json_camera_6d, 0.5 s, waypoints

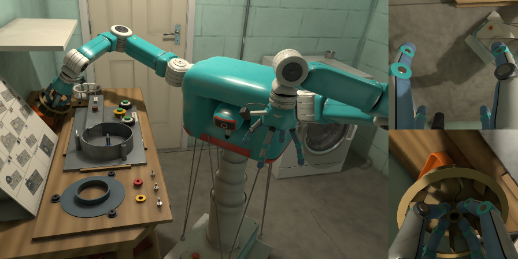R -559 -110 1215, -59 65 47, 16 67 -73, 17, tips 0 -14 122, 16 0 121, 0 16 122, -14 0 121. L 195 53 761, -6 88 47, -83 -30 46, 126, tips 0 73 123, 73 0 123, 0 -73 123, -73 0 123. Base. Camera 603, 6 -88 -47
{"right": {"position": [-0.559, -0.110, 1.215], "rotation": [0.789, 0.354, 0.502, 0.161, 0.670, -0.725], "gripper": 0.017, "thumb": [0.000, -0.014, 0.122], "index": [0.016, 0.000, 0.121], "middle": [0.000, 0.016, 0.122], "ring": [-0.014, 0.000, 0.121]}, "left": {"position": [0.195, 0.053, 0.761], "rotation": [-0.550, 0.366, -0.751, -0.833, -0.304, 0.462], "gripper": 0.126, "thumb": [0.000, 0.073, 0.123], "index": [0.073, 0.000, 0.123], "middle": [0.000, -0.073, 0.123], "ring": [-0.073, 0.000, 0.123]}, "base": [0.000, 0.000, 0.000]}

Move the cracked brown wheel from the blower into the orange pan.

{"right": {"position": [-0.618, -0.090, 1.213], "rotation": [0.940, 0.086, 0.331, 0.242, 0.517, -0.821], "gripper": 0.002, "thumb": [0.000, 0.000, 0.114], "index": [-0.004, -0.002, 0.110], "middle": [0.000, -0.004, 0.110], "ring": [0.006, -0.002, 0.109]}, "left": {"position": [0.195, 0.053, 0.761], "rotation": [-0.549, 0.366, -0.751, -0.833, -0.304, 0.462], "gripper": 0.126, "thumb": [0.000, 0.073, 0.123], "index": [0.073, 0.000, 0.123], "middle": [0.000, -0.073, 0.123], "ring": [-0.073, 0.000, 0.123]}, "base": [0.000, 0.000, 0.000]}
